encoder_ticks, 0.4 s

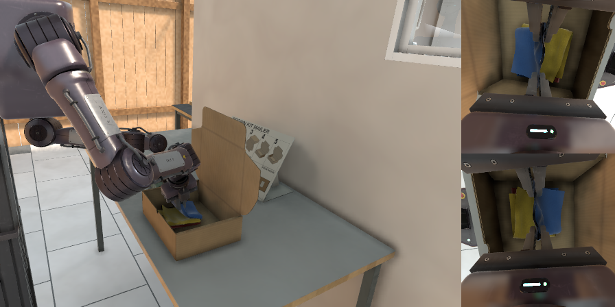R joints 21 33 -53 92 -48 -38 8, 424 -51 882, 20 35 -92, 97 5 23, 9. L joints -10 -8 -24 94 25 -70 -92, 420 31 884, 23 -15 -96, -97 -5 -23, 4. Torso joints 917. Base. Camera 54 -1011 1461, 47 81 -34, 87 -48 6
2285,2420,1441,3095,1505,1621,2133,9,1929,1958,1774,3123,2335,1250,1000,4,917,0,0,2048

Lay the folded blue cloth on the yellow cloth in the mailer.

2298,2399,1453,3062,1440,1630,2171,5,1948,1953,1781,3099,2336,1208,1003,0,917,0,0,2048
